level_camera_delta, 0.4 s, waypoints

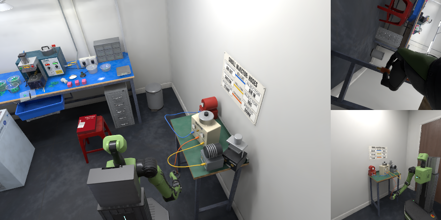R -15 1771 1157, 53 25 81, -82 -6 56, 2, tips 18 34 106, 19 58 108, 7 44 65, -10 41 57. Base. Camera 2131, -5 65 76, 100 7 0

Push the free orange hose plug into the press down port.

R484461481501489479498t503524485i504477485m500501499r500502499 B500500500
